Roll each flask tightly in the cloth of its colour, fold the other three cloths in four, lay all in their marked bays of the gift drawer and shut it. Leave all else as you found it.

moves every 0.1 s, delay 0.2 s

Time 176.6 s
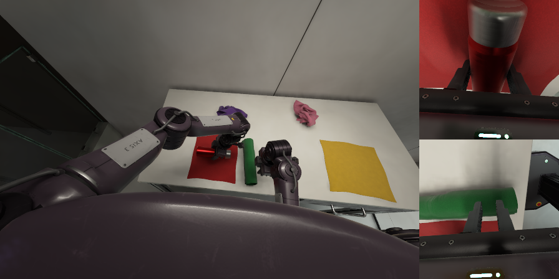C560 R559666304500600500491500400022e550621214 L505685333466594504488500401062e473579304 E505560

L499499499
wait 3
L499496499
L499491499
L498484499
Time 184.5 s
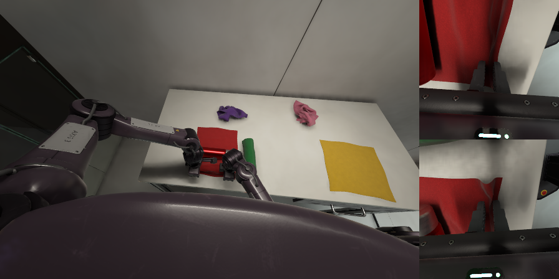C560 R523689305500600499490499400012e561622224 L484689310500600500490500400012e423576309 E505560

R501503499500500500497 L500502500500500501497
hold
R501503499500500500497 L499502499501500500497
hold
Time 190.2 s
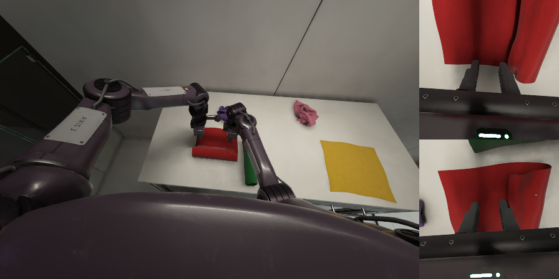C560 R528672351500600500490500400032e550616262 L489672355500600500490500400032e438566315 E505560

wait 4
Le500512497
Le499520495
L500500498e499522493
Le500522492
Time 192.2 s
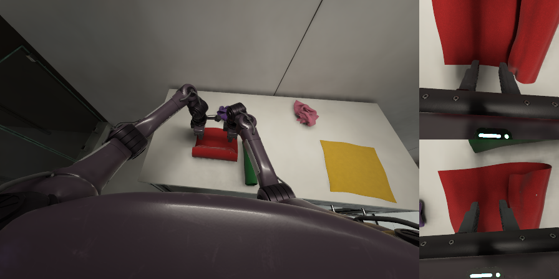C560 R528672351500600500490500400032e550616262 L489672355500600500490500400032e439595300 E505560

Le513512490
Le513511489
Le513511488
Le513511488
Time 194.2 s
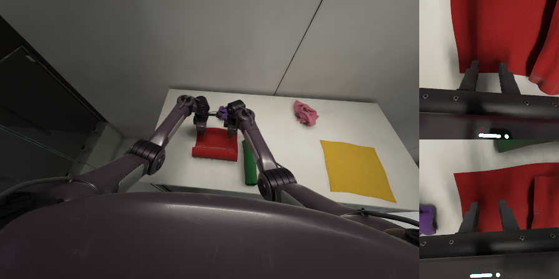C560 R530679363500600499489499401032e550608275 L491679367500600499489499401032e452600295 E505560

R502512515 L502511514
R501511511 L502511510
R501510505 L501509504
R501507500 L500507499
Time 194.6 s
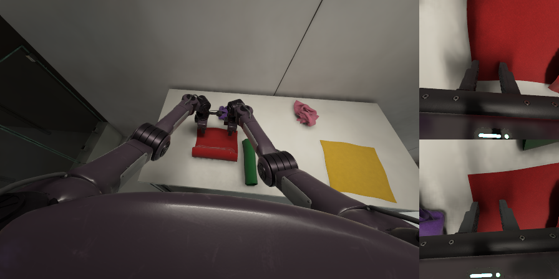C560 R531685369499600500488500401032e549600285 L492685374500600499489499401032e459590302 E505560

R500503497 L499503496
R500500496 L499500495
hold
hold
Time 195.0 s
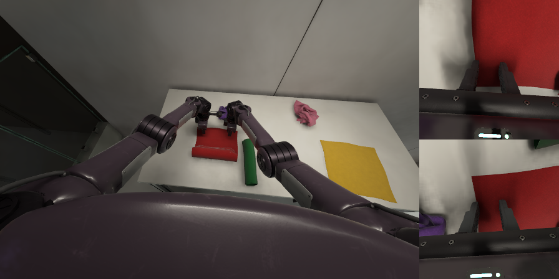C560 R531688370499600500488500401032e548596288 L492688375500600500489500401032e463586303 E505560

hold
hold
R500498497
R500500497 L499499495
R500501496 L499500495
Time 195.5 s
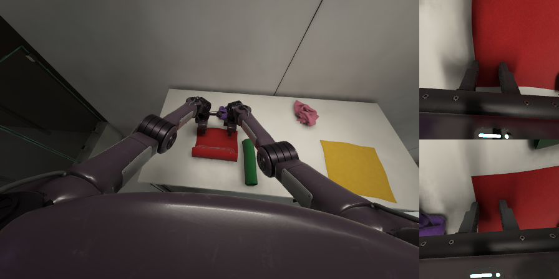C560 R531688370500600500488500401032e548596288 L492688375500600500488500401032e463586303 E505560

R501502496 L499501495
R501502496
hold
L498502495
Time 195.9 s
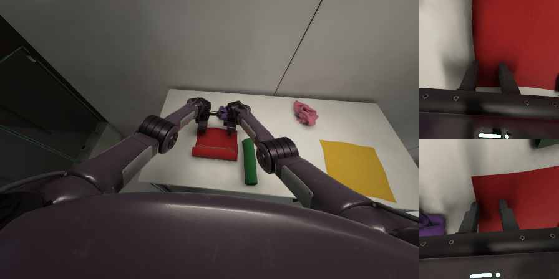C560 R531689371499600500489500401032e547594291 L492689376500600500489500401032e464586304 E505560

hold
hold
hold
R501502495500500500496 L498501494500500500496
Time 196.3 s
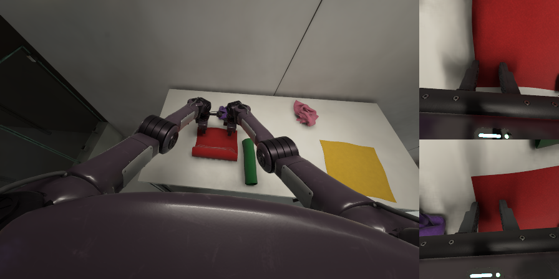C560 R531688371499600500489500401032e547594291 L492689376500600500488500401032e464586304 E505560

R501502494 L498501493
R501502493 L498501492
R501503492 L498501491
R500503491500500500496 L497501491500500500496
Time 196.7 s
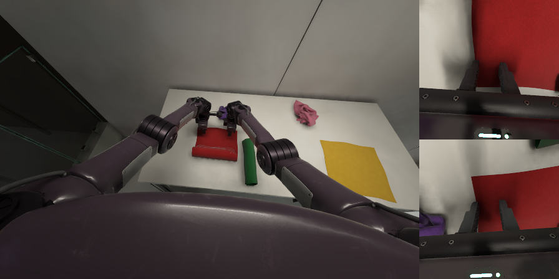C560 R531688370499600500489500401028e548596289 L492689375500600500488500401028e463587303 E505560

R500503491 L497501491
R501503492500500500496 L497501491499500500496
R501503492 L498502491
R501503492499500500496 L498502492500500500496
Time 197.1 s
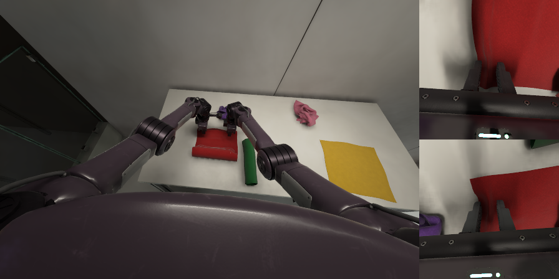C560 R531688369499600501489501401020e549599286 L492689374500600500488500401020e461588303 E505560

R501504492 L498502491
R501504493500500500496 L497502491499500500496
R501504493
R501504494499500500497 L498502495499500500497
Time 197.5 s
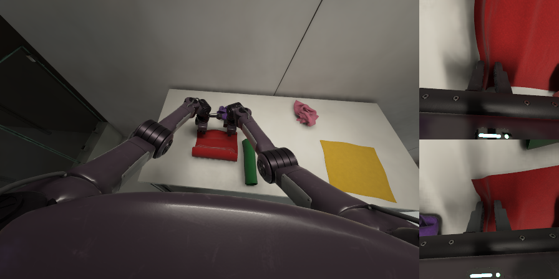C560 R531688368499600501489501401012e549601285 L492689372500600501488501401012e459591302 E505560

hold
R501504496500501500497 L498502495500500500497
hold
R501504496499500499497 L498502495499500500497
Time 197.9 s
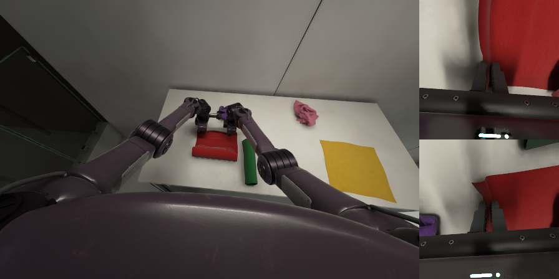C560 R530688368499600501489501401002e549601284 L492689372500600501488501401002e459591302 E505560

hold
hold
R501503496500500500505 L499502496500500501505e500503498
Le499511492
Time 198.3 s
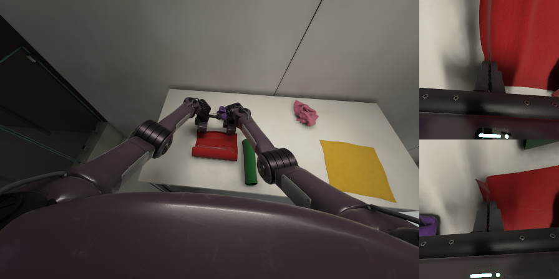C560 R530688368500600500489500401002e549601285 L492689372500600500488500401002e459591302 E505560

Le498515488
Le500514488
Le503511489
Le506508490
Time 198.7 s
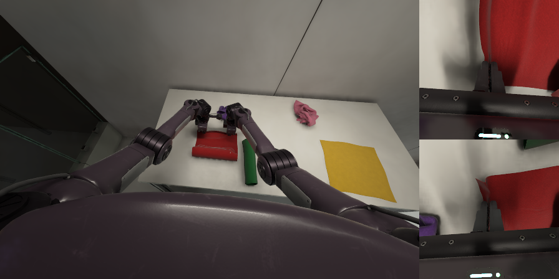C560 R530688368500600501489501401002e549601284 L492688372500600500488500401002e458597298 E505560

Le508505492
Le508503494
R501502495 L498500496
R501500495 L498498495
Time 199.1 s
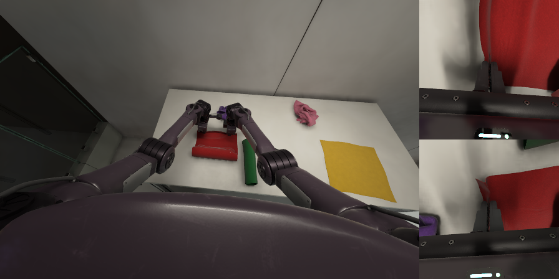C560 R530688368500600501489501401002e549601284 L492688372500600500488500401002e460601293 E505560

R501496494 L498494496
R501490494 L499489495
R501484493 L499484493
R501481491 L498480492
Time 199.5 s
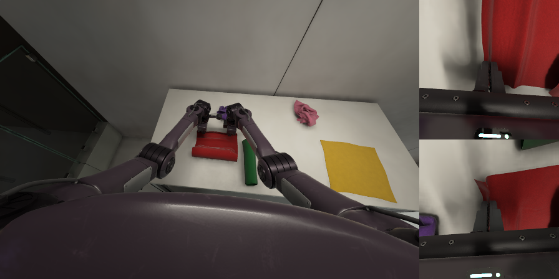C560 R530686366500600500489500401002e550604280 L491686370499600500488500401002e459604289 E505560

R501480490 L498479492
R500480491499500500500 L498481491
R500481491 L498482490
R500481490 L498481490
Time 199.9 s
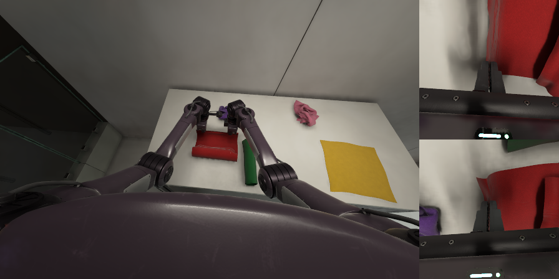C560 R530678363500600500489500401002e550609275 L491678367500600500488500401002e458609284 E505560

R499482488 L498481489
R499482487 L498482487
R499483486 L498483486
R499484485 L498484485
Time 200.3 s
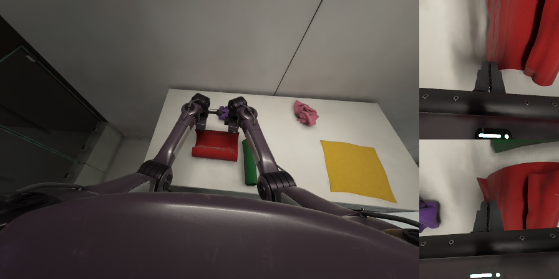C560 R530670358500600500489500401002e550612269 L490669363500600500488500401002e457612278 E505560

R499485483 L497486484
R499486483 L497487483
R498488482 L497488482
R498490481 L497490481
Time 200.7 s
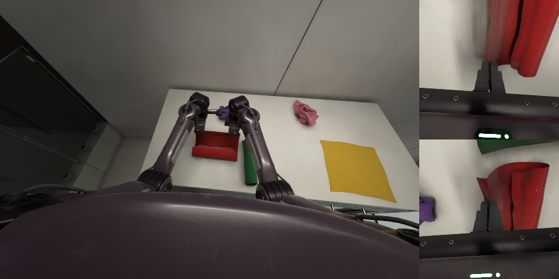C560 R529663352500600500489500401002e548615263 L490663356500600500488500401002e457616272 E505560

R498492479 L498492480
R499493479 L498493480
R498494479 L497494479
R498496479 L497496479
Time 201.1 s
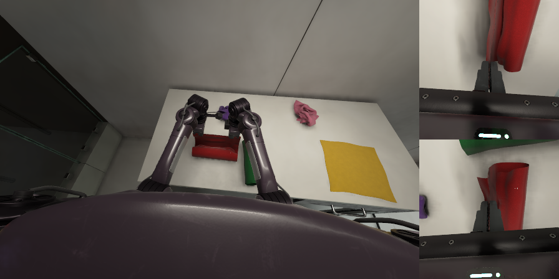C560 R528659344500600500489500401002e547618256 L489659348500600500488500401002e456618265 E505560

R498499478 L497499478e493504486
R498501478 L497501478
R498503478 L497503479
R498505479 L498505480
